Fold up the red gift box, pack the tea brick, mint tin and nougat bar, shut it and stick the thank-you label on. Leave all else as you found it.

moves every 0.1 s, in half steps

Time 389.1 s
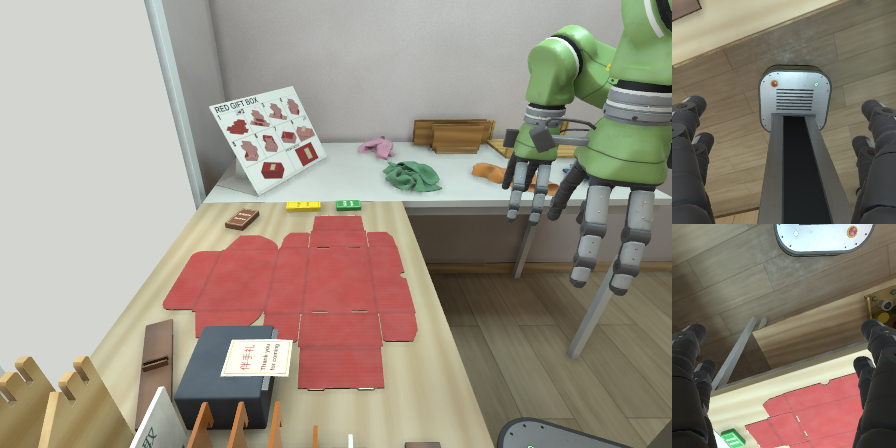C531 R589576402500600500467500406126t518426647i518574647m482574647r482426647e660532380 L575558338500600500534500594126t518574647i518426647m482426647r482574647e623521285

hold
B502497503
B506489509
R500500502 L500500502 B512478518
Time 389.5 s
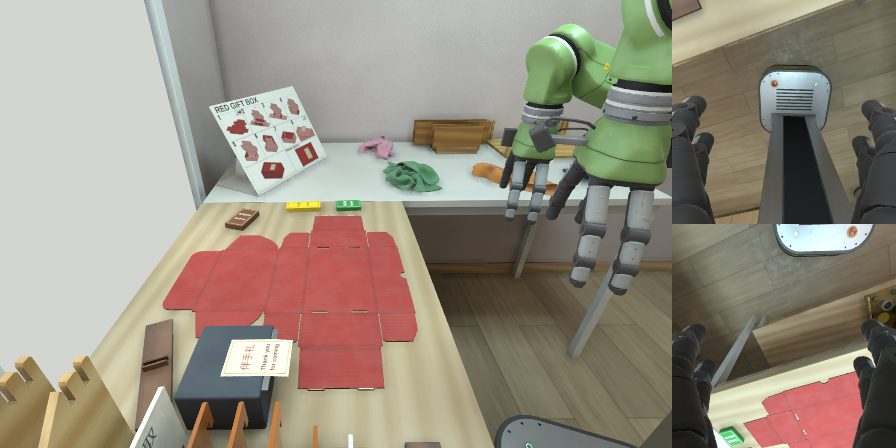C531 R587576403500600501468500405126t518426647i518574647m482574647r482426647e659532382 L574558339500600501532499595126t518574647i518426647m482426647r482574647e623521286

B519468527
B525459534
B529452540
B532447544
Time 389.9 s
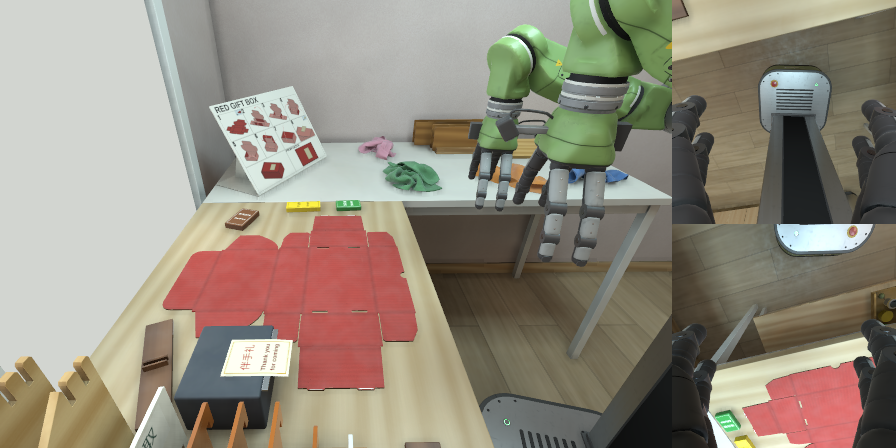C531 R575576418500600500479500402126t518426647i518574647m482574647r482426647e650532402 L569558353500600500522500598126t518574647i518426647m482426647r482574647e623521303

B533445546
B533445547
B532448545
B530453541
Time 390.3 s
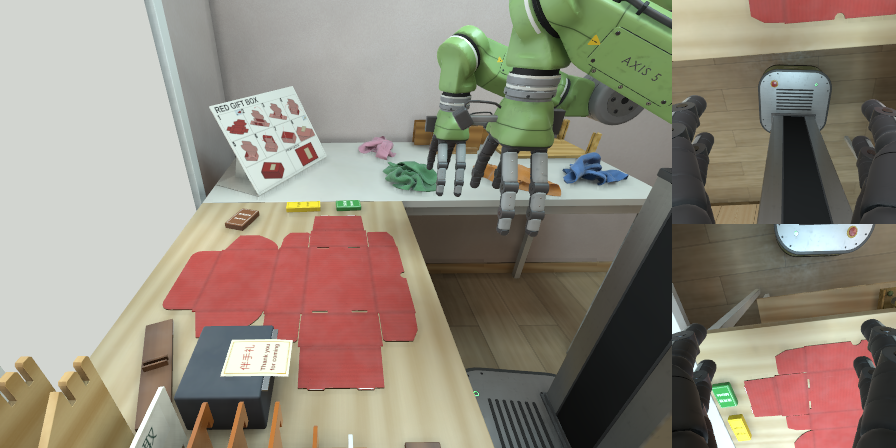C531 R559576432500600500491500400126t518426647i518574647m482574647r482426647e634532427 L561558366500600500509500600126t518574647i518426647m482426647r482574647e621521326

B525459535
B520467528
B514476520
L507498493 B508486512
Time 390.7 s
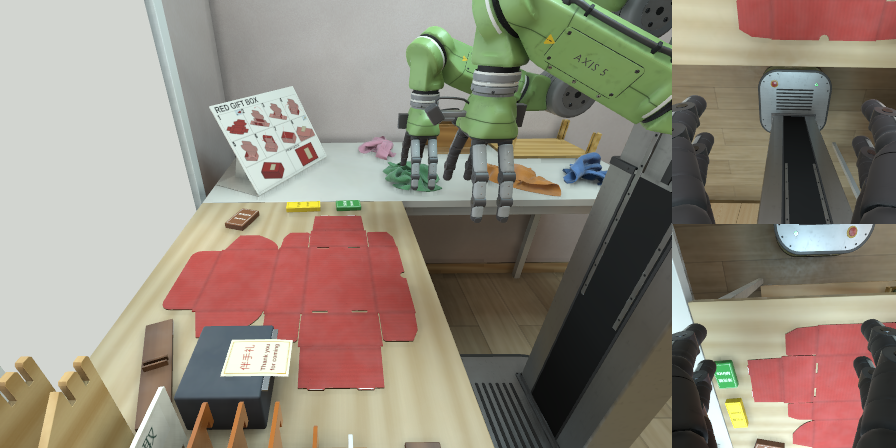C531 R545576441500600500500500400126t518426647i518574647m482574647r482426647e621532442 L553559376500600500500500600126t518574647i518426647m482426647r482574647e618521340

hold
hold
hold
hold
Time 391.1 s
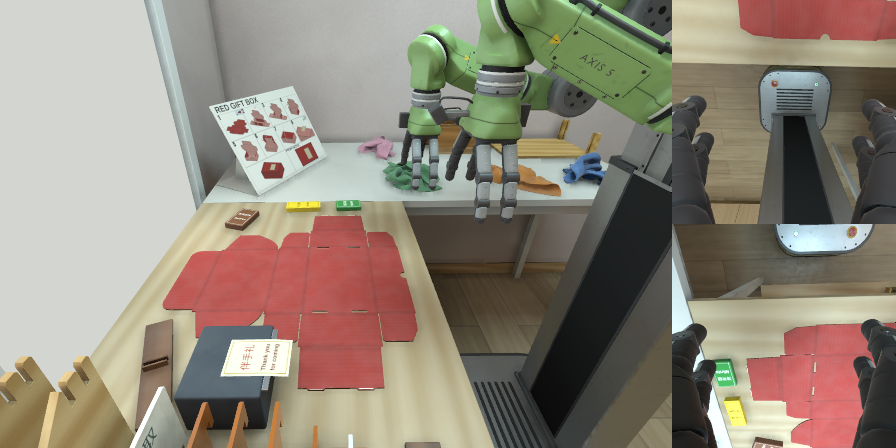C531 R546576440500600500500500400126t518426647i518574647m482574647r482426647e620532443 L554558375500600500500500600126t518574647i518426647m482426647r482574647e618521341

hold
hold
hold
L498500498498500502500
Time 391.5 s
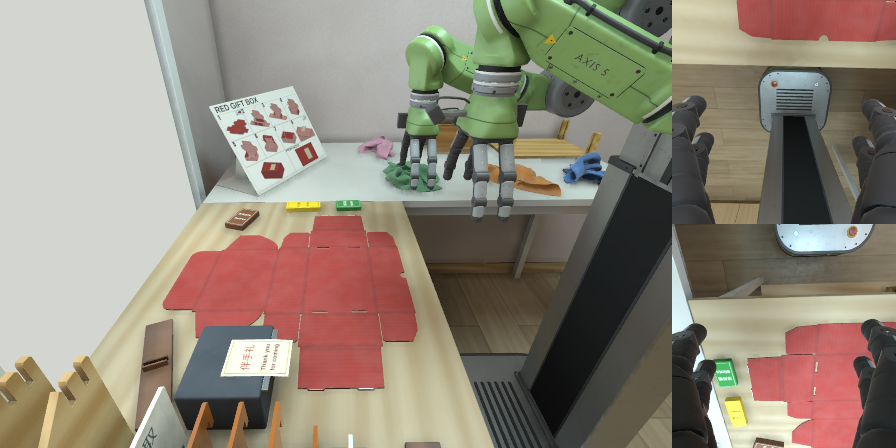C531 R545576441500600500500500400126t518426647i518574647m482574647r482426647e620532443 L553558375500600500500500600126t518574647i518426647m482426647r482574647e618521341

L496502489497502504500
L491504484495504505500
L485504481493504507500
L480504476488506510500
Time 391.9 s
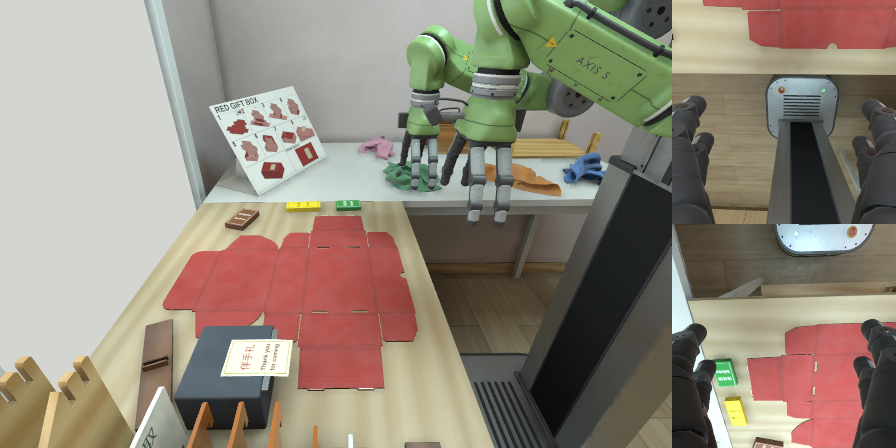C531 R546576440500600500500500400126t518426647i518574647m482574647r482426647e620532443 L551559372496600495502505600126t518574647i518426647m482426647r482574647e617522341

L473504471485508514500
L469504466483510515500
L464504461481510517500e502504498
L459502456477512518500e502502498
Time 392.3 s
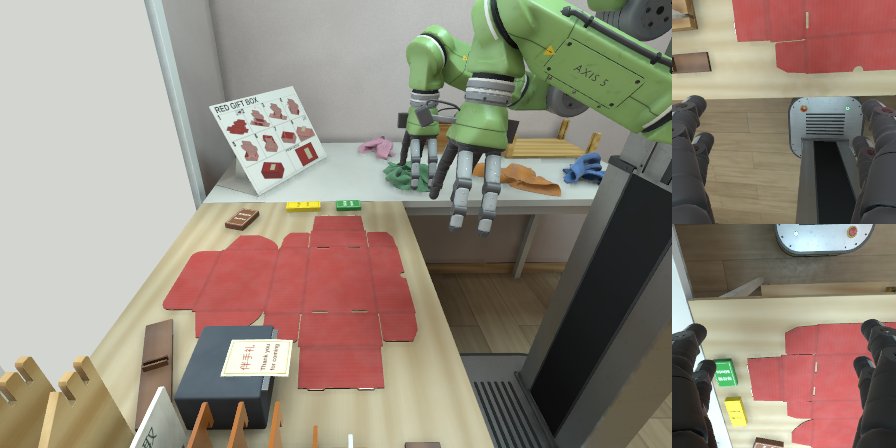C531 R546576440500600500500500400126t518426647i518574647m482574647r482426647e620532443 L543560364484597483508519598126t518574647i518426647m482426647r482574647e618524341

L454496451474514520500e502504498
L450492451472516522500e502506498
L446488450470518523500
L442482449467520525500
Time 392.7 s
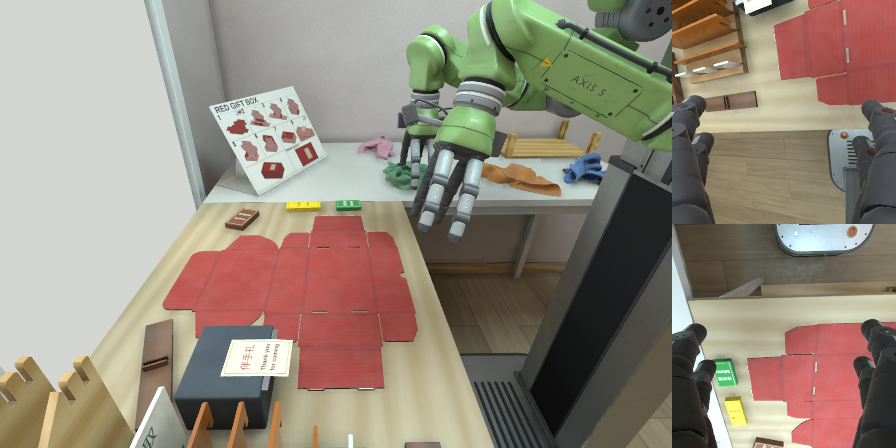C531 R546576440500600500500500400126t518426647i518574647m482574647r482426647e620532443 L531558352466588466516541590126t518574647i518426647m482426647r482574647e618525341

L437474451465522526500
L437468455461524528500
L434460458459526527500e507510497
L433454464457528527500e507506497
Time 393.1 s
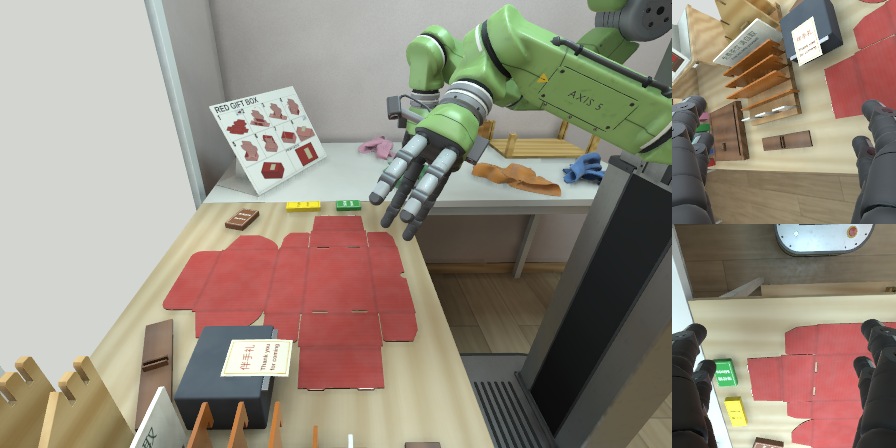C531 R546576440500600500500500400126t518426647i518574647m482574647r482426647e620532443 L516550342444567452520568571126t518574647i518426647m482426647r482574647e618528341

L434446472454528529500
L436440483452532530500
L438436495451534528500
L441434510449536528500
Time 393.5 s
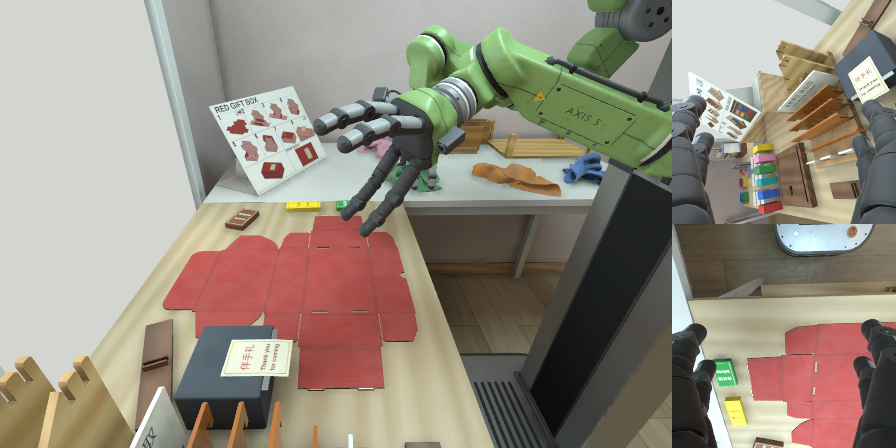C531 R546576440500600500500500400126t518426647i518574647m482574647r482426647e620532443 L503538339424540449518589542126t518574647i518426647m482426647r482574647e619530341

L447434523447538527500
L453436539445540527500
L460440554445542527500
L468448568443544525500
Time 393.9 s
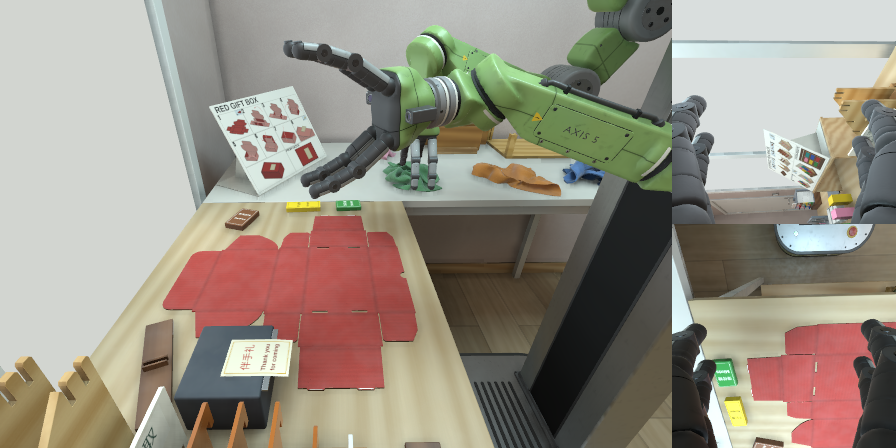C531 R546576440500600500500500400126t518426647i518574647m482574647r482426647e620532443 L490523349405502468504600495126t518574647i518426647m482426647r482574647e620533341

L478458581441544522500
L488470593440546520500
L499484603440548520500
L510504609438550518500
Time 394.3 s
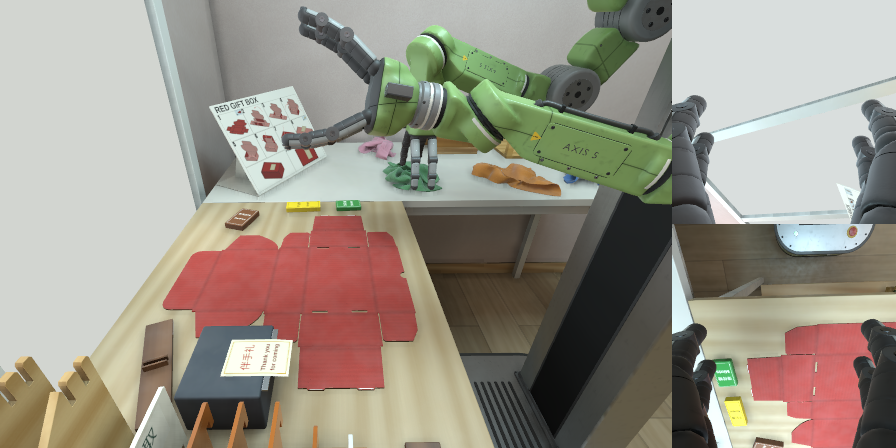C531 R546576440500600500500500400126t518426647i518574647m482574647r482426647e620532443 L488517371402481504481587454126t518574647i518426647m482426647r482574647e621536340

L519522613438552516500
L531538613439552514500
L541552606439552510500e504518501
L550566598442554506500
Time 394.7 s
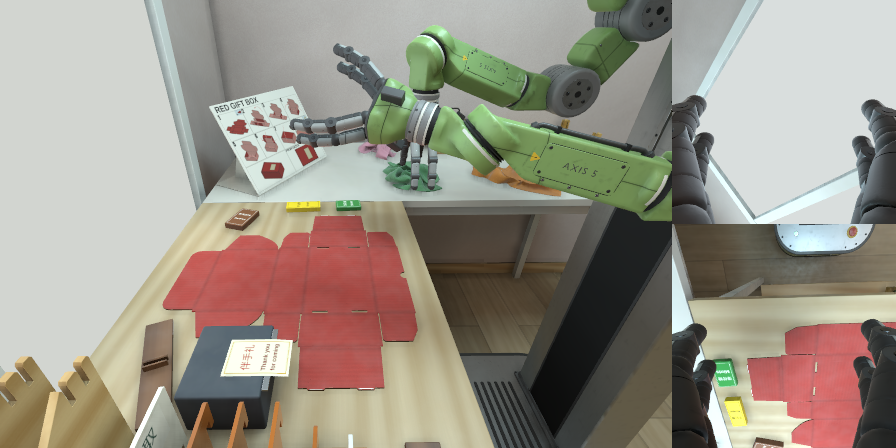C531 R546576440500600500500500400126t518426647i518574647m482574647r482426647e620532443 L495526395413485548453558433126t518574647i518426647m482426647r482574647e622540341

L557574583449554501500
Re500498500 L561580561457550493500e503514505
L557582532465542480500
L546578502472530465500
